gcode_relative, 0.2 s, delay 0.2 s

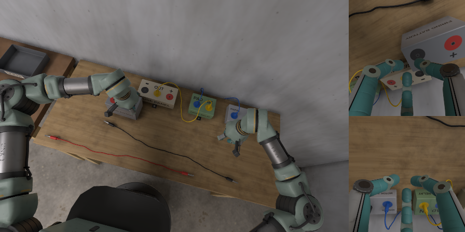R 523 -320 143, 4 6 -100, 47 88 8, 20, tips 0 -23 146, 14 8 147, -14 8 147. L 544 111 161, 18 -6 -98, -7 99 -8, 20, tips 0 23 147, 13 -7 146, -14 -7 146. Base. Camera 232 -69 898, 39 -1 -92, 24 -96 11

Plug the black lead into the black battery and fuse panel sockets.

T1 G91 G1 X-36.0 Y-6.9 Z-16.5 A-9.0 B3.5 C4.1 S20.3
T2 G91 G1 X-23.3 Y9.4 Z-24.8 A9.9 B1.9 C-2.6 S19.6
